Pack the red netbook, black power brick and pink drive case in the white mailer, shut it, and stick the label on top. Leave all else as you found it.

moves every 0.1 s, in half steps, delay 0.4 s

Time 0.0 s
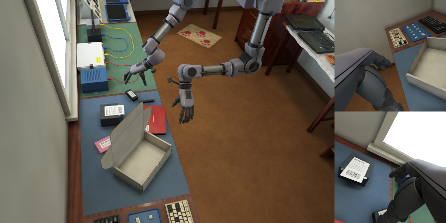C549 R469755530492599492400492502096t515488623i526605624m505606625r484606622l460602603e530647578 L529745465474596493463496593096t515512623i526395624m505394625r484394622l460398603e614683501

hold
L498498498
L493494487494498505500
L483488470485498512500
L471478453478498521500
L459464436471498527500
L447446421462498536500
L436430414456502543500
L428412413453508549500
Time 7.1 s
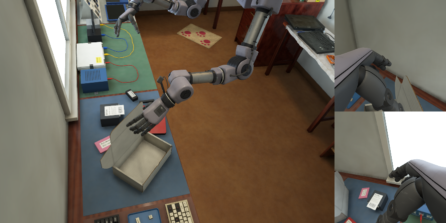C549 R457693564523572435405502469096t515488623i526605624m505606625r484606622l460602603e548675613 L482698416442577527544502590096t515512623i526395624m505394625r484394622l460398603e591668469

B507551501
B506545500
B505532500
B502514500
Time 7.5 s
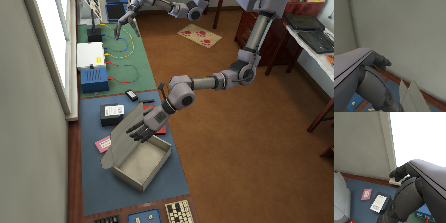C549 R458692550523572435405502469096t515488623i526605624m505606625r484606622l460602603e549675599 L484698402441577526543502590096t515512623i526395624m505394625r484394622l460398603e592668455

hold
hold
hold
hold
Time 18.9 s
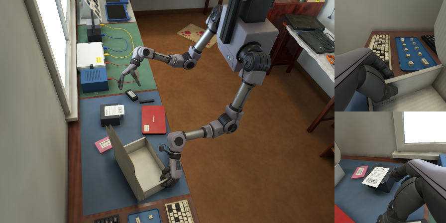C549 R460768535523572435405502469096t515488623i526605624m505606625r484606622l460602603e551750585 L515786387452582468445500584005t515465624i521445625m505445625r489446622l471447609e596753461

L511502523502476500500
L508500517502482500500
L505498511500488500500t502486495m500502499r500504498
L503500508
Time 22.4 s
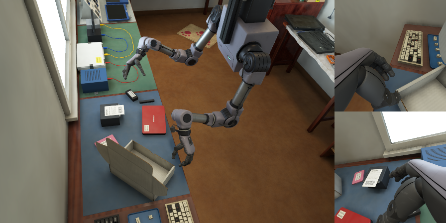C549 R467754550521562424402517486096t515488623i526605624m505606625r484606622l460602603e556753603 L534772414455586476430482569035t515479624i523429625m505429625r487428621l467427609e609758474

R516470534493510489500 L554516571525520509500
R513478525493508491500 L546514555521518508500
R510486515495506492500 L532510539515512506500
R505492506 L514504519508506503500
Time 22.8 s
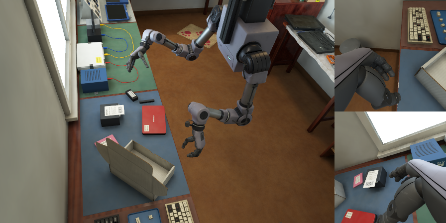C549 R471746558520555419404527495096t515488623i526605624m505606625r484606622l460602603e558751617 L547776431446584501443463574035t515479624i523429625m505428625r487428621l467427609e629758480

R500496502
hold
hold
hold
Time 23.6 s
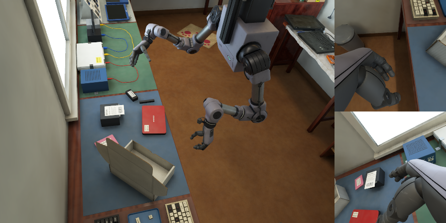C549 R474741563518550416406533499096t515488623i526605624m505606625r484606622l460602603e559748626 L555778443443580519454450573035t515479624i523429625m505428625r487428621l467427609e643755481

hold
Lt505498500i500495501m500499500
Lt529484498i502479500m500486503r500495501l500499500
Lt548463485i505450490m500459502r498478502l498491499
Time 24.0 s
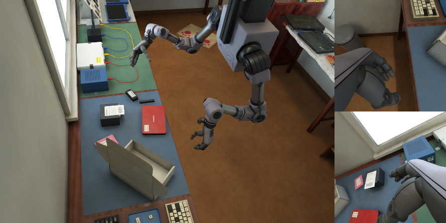C549 R474741564518550416406533499096t515488623i526605624m505606625r484606622l460602603e559748626 L555778443443580519454450573035t515479624i523429625m505428625r487428621l467427609e643755481

Lt548445468i506444480m500441492r496454496l495479496
Lt521437456i505455477m500439479r494443483l492464487
Lt494450463i503474480m500462480r496455480l492465482
Lt485471479m500483488r497476484l494473482
Lt491490493i501494494m500490491r499490491
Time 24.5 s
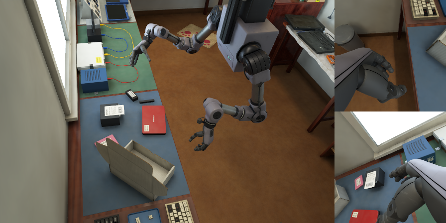C549 R474741564518550416406533499096t515488623i526605624m505606625r484606622l460602603e559748626 L555778443443580519454450573044t553457619i526395622m505402629r486415624l466422609e643755481

Lt495496498m500493493r499493492l499494494
Rt505503501i500503499 Lt497497499l499498497
Rt534524502i501513494m500508499r500503499
Rt557554489i502522488m500522495r499512496l499504497
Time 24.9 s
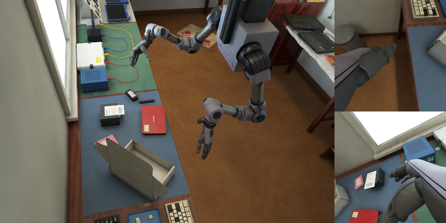C549 R474741564518550416406533499096t515488623i526605624m505606625r484606622l460602603e559748626 L555778443443580519454450573028t560399576i530359599m505353609r481362604l457382590e643755481

Rt554581469i504534474m500536486r497525488l498508495 Lt499499500
Rt517589453i503526479m500532483r497528483l497515488
Rt486568460m500521486r498520486l496517485
Rt478537478i501505494m500510491r499510492l497511489
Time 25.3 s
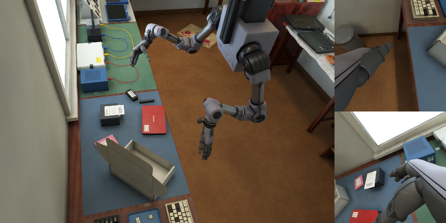C549 R474741564518550416406533499096t535499625i527612622m505611625r484608621l460602603e559748626 L555778443443580519454450573030t557397574i530357597m505347602r480356597l456380589e643755481

Ri500503496m500506494r499508492 Lt499500500
Rt493505498i500503496m500505495r499507493l499503496
Ri500503496 B497501505
Rt497502500 B490503518
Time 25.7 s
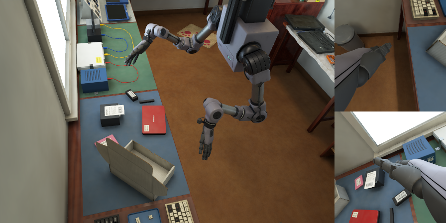C549 R474741564518550416406533499034t567595578i530641601m505647608r481637605l457616592e559748626 L555778443443580519454450573029t556396574i530357597m505347602r480356597l456380589e643755481

Ri500503496l500502498 L504500500 B481507536
Rt500500501l499504495 B472510551
B467512560
Rt501500500 B468512558
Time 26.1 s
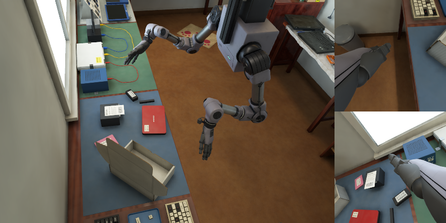C549 R474741562519550416406533498028t557604574i530640601m505653602r480645597l457618590e559748625 L557778442443580519453450573029t555396574i530357597m505347602r480356597l456380589e646755482

Rt498501500 B474510549
Rt500500499 B481507535
Rt498501500 B491503516
Rt500500499
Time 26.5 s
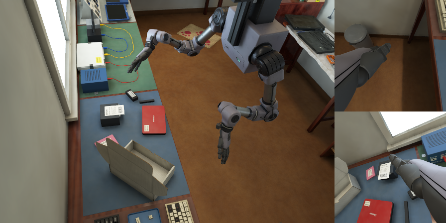C549 R486741539532550420407533483029t557603575i530640601m505653602r480645597l456620589e560748614 L587778434441580510442450565029t555396574i530357597m505347602r480356597l456380589e669755487

hold
hold
hold
Rt500500501
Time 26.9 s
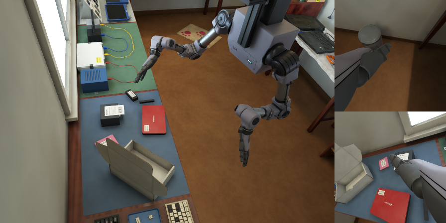C549 R495741528539550423409533475028t556604574i530640601m505653602r480645597l456620589e561748610 L604778432440580504437450559029t555396574i530357597m505347602r480356597l456380589e679755491

hold
hold
R500500500
Rt501500500
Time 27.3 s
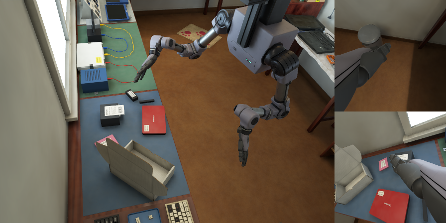C549 R494741528539550423409533476028t556604574i530641601m505653602r480645597l456620589e561748610 L603778432440580505437450560029t555396574i530357597m505347602r480356597l456380588e678755490

R500500500 L498500500
R500500498500504496500 L483496506504506502500
R502502496497508490500t497501500 L463490514509512505500
R503504494496514484500 L438484523513518509500
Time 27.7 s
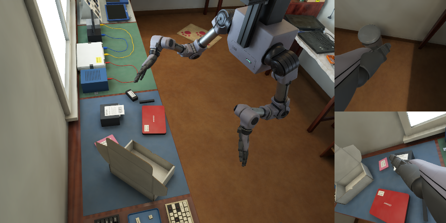C549 R494741528539550423409533476028t556604575i530641601m505653602r480645597l456620588e561748610 L603778432440580505437450560029t555396574i530357597m505347602r480356597l456380588e678755490

R503506494496518480500 L419480529515522512500
R503506492495522476500t501500500 L407476532518526514500
R505506491493522475500 L403474535520528514500l500501500
R505506491493522477500 L407476532519528512500l500498497
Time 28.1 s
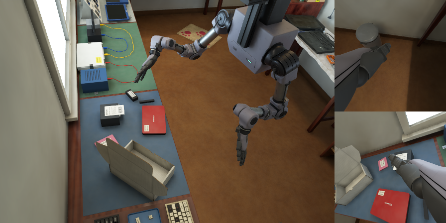C549 R494741528538547420409537479028t556604575i530641600m505653602r480645597l456620588e562749609 L597777434439578511442446561029t555396574i530357597m505347602r480356597l456380588e670757491

R505508491495522476500t501500500 L407478534519526512500
R505506489495522476500 L407478534520526514500
R505506489493522477500 L405476535520528514500
R507506491493522475500t497501500 L405476533520528514500
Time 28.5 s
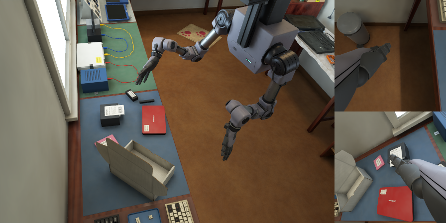C549 R495742526532538413415552491028t556604574i530641600m505653602r480645597l456620588e566751605 L577771442436569534460432562029t555396574i530357597m505347602r480356597l456381590e649759491

R505506491495522474500t496501500 L403478535520528514500
R505506491495522476500t497501500 L405478535517526512500
R507506489493522477500t501499500 L405478535517526512500
R507506489493522475500t502499500 L403478535520526514500
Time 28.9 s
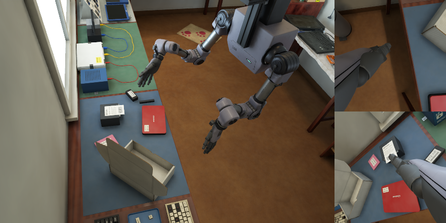C549 R495743523522529407425566502029t557603574i530641600m505653602r480645597l456620588e570754600 L557766451439556556480421557029t555396574i530357597m505347602r480356597l456380588e631757488

R505506489495522474500 L403478535520526514500
R505506489495522476500 L403478535520526514500
R505506489493520477500 L403478535520526514500
R507514489493520477500 L405484535517526512500
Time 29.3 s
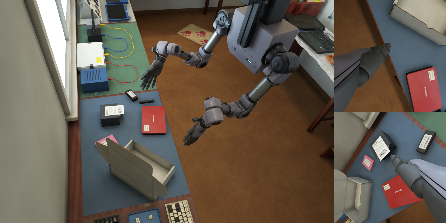C549 R496744521511521403440579511028t554604574i530641600m505653602r480645597l456620588e573756594 L536761460448542575498412548029t555396574i530357597m505347602r480356597l456380588e616752485

R507524491496520478500 L407494532517524512500
R505544491496516482500 L422522527515518510500
R503562494496512486500 L446550520511514507500
R504564500 L469560513
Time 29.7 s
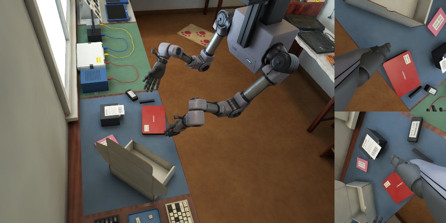C549 R497746519498516401458589515028t555604574i530641600m505653602r480645597l456620588e577757587 L516755468462525589516407532029t555396574i530357597m505347602r480356597l456380588e601743479

R502548502500502498500 L490554503500500502500
R500528500 L498534498
L502514498
L500502498
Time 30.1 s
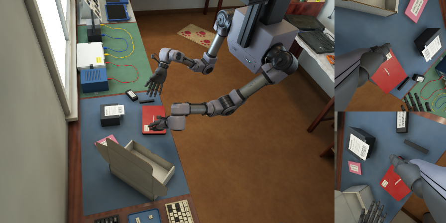C549 R497756517489513402471594516028t555604574i530641600m505653602r480645597l456620588e584758585 L501760474475513596526405519029t555396574i530357597m505347602r480356597l456380588e592735475

Rl500499500 Ll500501501
Ll500498497
hold
Rl499504495
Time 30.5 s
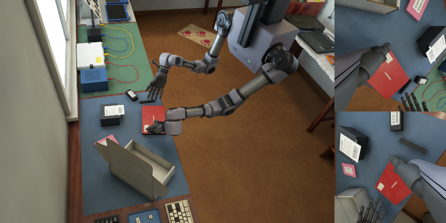C549 R498761517489513402471594516028t555604574i530641600m505653602r480645597l456620588e585758585 L501766474474513596527406520029t555396574i530357597m505347602r480356597l456380588e592736475

R500498500
Rl499504495
hold
R500500498
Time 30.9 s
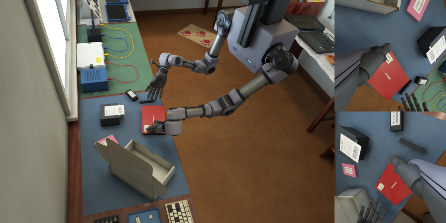C549 R498761517489514402471594516028t555604574i530641600m505653602r480645597l457618591e585758585 L501766474474513596526406520029t555396574i530357597m505347602r480356597l456380589e593736475

hold
R500506500 L500506500
R500520502 L500520502
R502536502 L502534502
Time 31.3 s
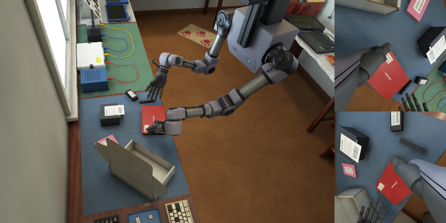C549 R498761517489514402471594516029t555604574i530641600m505653602r480645597l456620589e585758585 L501766474474513596526406520029t555396574i530357597m505347602r480356597l456380588e593736475

R502544502 L502544502
R502540498 L502540504
R501528492 L499526510
R502516486 L498512514
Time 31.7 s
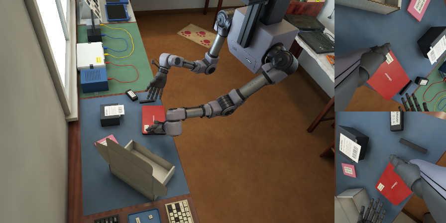C549 R497764517489514402471594516029t555604574i530641600m505653602r480645597l456620589e586759586 L501769475474513596526406520029t555396574i530357597m505347602r480356597l456380588e593736475

R502506484 L500504516
R501500488 L499500512
R499500494 Lr500501501
Rr500499502 Lr500501502
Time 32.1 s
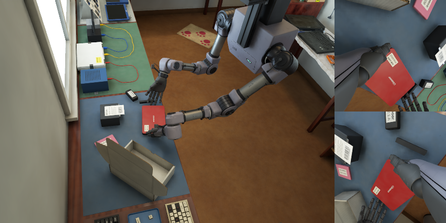C549 R498771516489514402471594516029t555604574i530641600m505653602r480645597l456620589e588759584 L501776476474513596527406520029t555396574i530357597m505347602r480356597l456380588e593736475

Rr500498502 Ll500501501
Ll500498497
Rm500498502r500499500 Lm500512511r501512512
Rr500498502 Lm500514513r502515514
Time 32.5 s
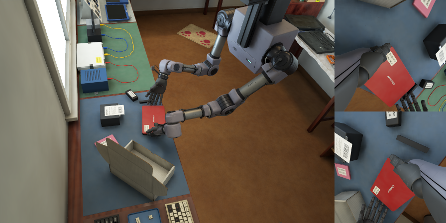C549 R498772514489514402471594517029t555604574i530641600m505654601r480646596l456620589e589759582 L501776478474514596526406521029t555396574i530357597m505346601r480355596l456380588e593736477

Lr501514513
Rm500497503r500498503 L499498508m500509508r501509508
Rm500497504 Lm500505505r500506505
R501498494r500497504 L499498510r500505504
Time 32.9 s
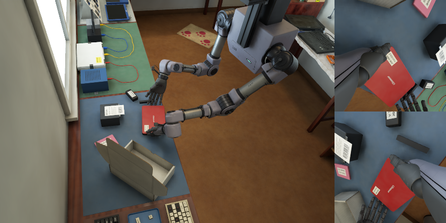C549 R498772514489515402471594517029t555604574i530641600m505654601r480646595l456620588e589759582 L501776477474514595526406521028t555396574i530357597m505349604r480357599l456380589e593736477

Rr501495506 Lr500505504
Rm500495506 Lr500506505
Rr501494507 Lm500506505r500506505
Rm500495506 Lr500506505
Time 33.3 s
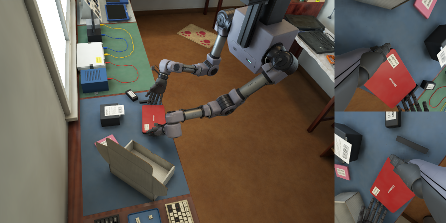C549 R498772515489516402471594518030t555604574i530641600m505655599r480647594l456620588e589759582 L501777477474515595526406522026t555396574i530357597m505353609r481362604l456380588e593737477

Rm500495506r501494507 Lr499506505
Rm500495506r501494507 Lr499506505
Rr501494507 Lr499506505
Rm500490510r501488511 Lr499506505
Rm500489511r502486513 Lr499506505
Rr501487512 Lm501506505r499506505
Rm500492508r501490509 Lm501507506r499507506
Rm500493506r500492508 Lm501507506r499507507
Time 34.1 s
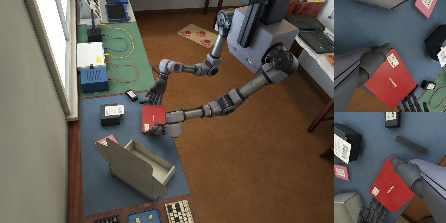C549 R498772515489516402471594519029t555604574i530641600m505654602r480646597l456620588e589759582 L501777477474515595526406522026t555396574i530357597m505353608r481361604l456380588e593737477

Lm501508507r499507507
Rr500493507 Lm501508507r499508507
Rm500494506r500492507 Lm501508507r499508507
Rr500492507 Lm501508507r499508507
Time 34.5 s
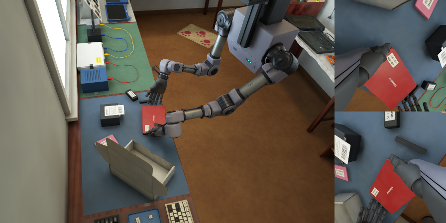C549 R498772515489517402471594519027t555604574i530641600m505650606r480641601l456620588e589759582 L501777477474516595526406523027t555396574i530357597m505352607r480360602l456380588e593737477

Rm500494506r500492507 Lm501508507r499508507
Rr500492507 Lm501508507r499508507
Rr500492507 Lm501508507r499508507
Rr500492507 Lm501508507r499508507
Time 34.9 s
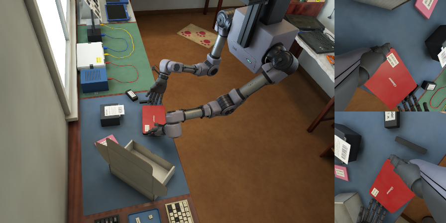C549 R498772515489517402471594519027t555604574i530641600m505650606r480641601l456620588e589759582 L501777477474516595526406523027t555396574i530357597m505351607r480360602l456380588e593737477

R499490490r500492507 L495490513m501508507r499508507
R498478486r500492507 L496476515m502508507r499508507
R498464486r500492507 L496462517m502508507r499508507
R499452488490500499500r500492508 L496448517506500501500m502508507r499508507
R499444492488498499500r500492508 L496440519504502500500m502508507r499509507
R497440494486498498500m501493507r500491508 L494434521502502500500m502508507r499509508
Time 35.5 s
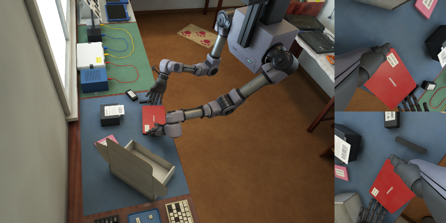C549 R498772515489517402471594520027t555604574i530642599m505650606r480641601l456621587e588759581 L501776477474516595526406523027t555396574i530357597m505351607r480359602l456380588e593737477

R497438494484500498500m501493507r500491508 L492428519502502500500m502508507r498509508
R497438494484500498500m501493507r500491508 L492426519502502500500m502508507r498509508
R497442494484498498500m501493507r500491508 L494432519502502500500m502509508r498509508
R497446494m501492507r500491508 L494440519504502500500m502509508r498509508
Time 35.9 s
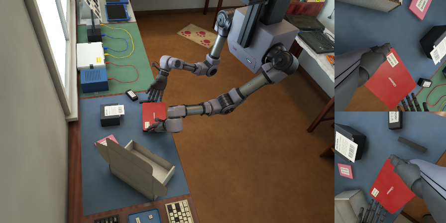C549 R498762515489516402472594518028t555604574i530642599m505651605r480642600l456621587e585758582 L501766478474519595525406525027t555396574i530357597m505351606r480359602l456379588e592737480

R499458492488500499500m501492507r500491509 L496456517506502501500m502509508r498509508
R501476490488500499500m501492507r500491509 L495476513506502501500m502509508r498509508
Rm501493507r500491509 L497492512m502509507r498509508
Rm501493507r500490509 Lm502508507r498509508
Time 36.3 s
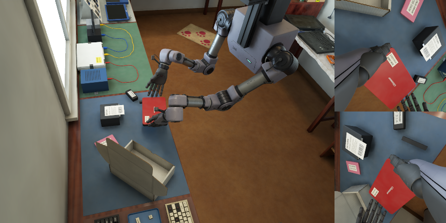C549 R498751517489511401473595514028t555604574i530642599m505651605r480642600l456621587e580758585 L501752479474524593523408530027t555396574i530357597m505351606r480359601l456379587e589734483

Rm501493507r500490509 Lm502508507r498509508
Rm501492508r500490509 Lm502508508r498509508
Rm501492508r499490509 Lm502509508r498509508
Rm501492507r499491509 Lm503509508r498510508
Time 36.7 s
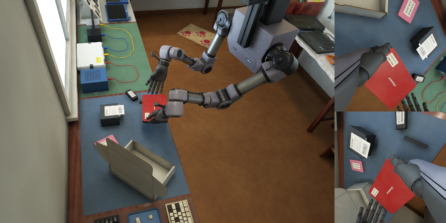C549 R498747517489510401474596513028t555604574i530642599m505651604r480643600l456621587e579757585 L501748479474525593523408531027t555396574i530357597m505351606r480359601l456379587e588733484

Rm501492507r499491508 Lm503509508r498510508 B501499502
Rm501492507r499490509 Lm503509508r498509508 B502498504
Rm501492508r499490509 Lm503508507r498509508 B503496505
Rm501493507r499491509 Lm503508507r498509508 B503495507
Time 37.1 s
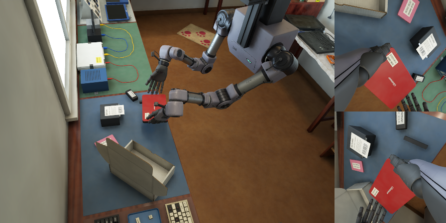C549 R498747517489510401474596513028t555604574i530642599m505651605r480642600l456621587e579757585 L501748479474525593523408531027t555396574i530357597m505350606r480358601l456379587e588733483

Rm501493507r499491508 Lm503508507r498509508 B504494509
Rm501492507r499490509 Lm503509508r498509508 B504494511
Rm502492508r499490509 Lm503509508r498509508 B505493512
Rm502492508r499490509 Lm503509508r498510508 B506492513
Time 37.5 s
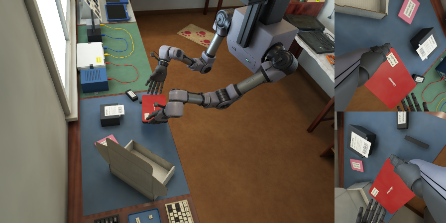C549 R497747516490510401473596512028t555604574i530642599m505651605r480642600l456621587e577757585 L500748478473525593523408531027t555396574i530357597m505351606r480359601l456379587e588733484

Rm502493507r499491508 Lm503509508r498510508 B506492513
Rm502492507r499491509 Lm503509508r498509508 B506492513
R501494488m502492507r499491508 Lm503509508r497509508 B506492513
Rm502492507r499490509 Lm503509508r497509508 B506492514
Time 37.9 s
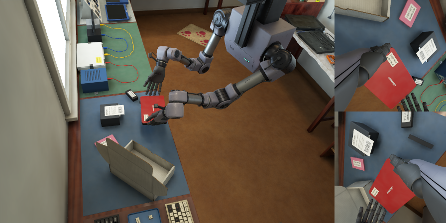C549 R495747513493510401473596511028t555604574i530642599m505651605r480642600l456621587e572757585 L499748475470525592522408532027t555396574i530357597m505351606r480359601l456379587e586733484

Rm502493507r499490509 Lm503509508r497510509 B506492513
Rm502493507r499491509 Lm503509508r497509509 B505493512
Rm502493507r499491508 Lm503509508r497509508 B505493511
Rm502492508r499490509 Lm503509508r497510508 B504494510
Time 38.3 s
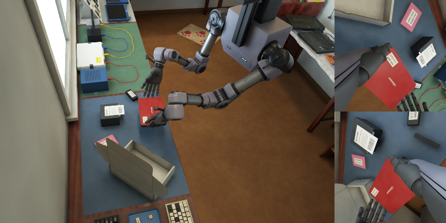C549 R492747509497510401473596510028t555604574i530642599m505651605r480643600l456621587e566757584 L498748472466525591521408533027t555396574i530357597m505350606r480359601l456379587e585733484

Rm502492508r499490509 Lm503509508r497510508 B504495508
Rm502492508r499490509 Lm503509508r497509508 B503496506
Rm502492507r499490509 Lm504509508r497509508 B502497505
Rm502492507r499490509 Lm504509508r497509508
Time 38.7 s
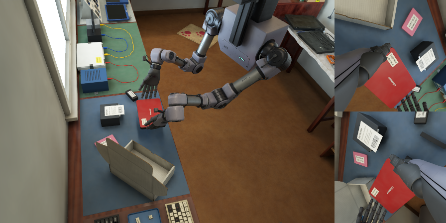C549 R490747506501510401472596509028t555604574i530642599m505651604r480643600l456621587e561757584 L497748469463525589519408534027t555396574i530357597m505351606r480358601l456379587e584733484

Rm502493507r498491509 Lm504509508r497510508
Rm502493507r498491508 Lm504509508r497510508 B501499501
Rm502493507r498490509 Lm504509508r497509508 B502498504
Rm502492508r498490509 Lm504509508r497509508 B503496506
